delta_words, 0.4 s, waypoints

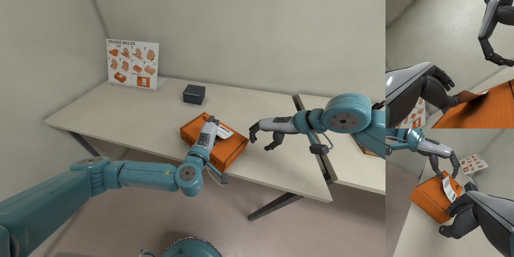R 244 374 276, 0 100 0, -70 0 72, 34, tips 15 22 124, 21 71 125, 4 72 125. L 84 361 331, 34 59 74, -11 80 -59, 25, tips 15 -26 124, 21 -65 125, 4 -66 125. Base. Head 5 47. Camera 501, 0 73 68, 100 0 0

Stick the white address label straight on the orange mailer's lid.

R right 0 close 1t500500500i500500500m500500500 L left 13 down 39 near 12 tipaway 0 close 2t500498500i500501500m500500500 B500500500
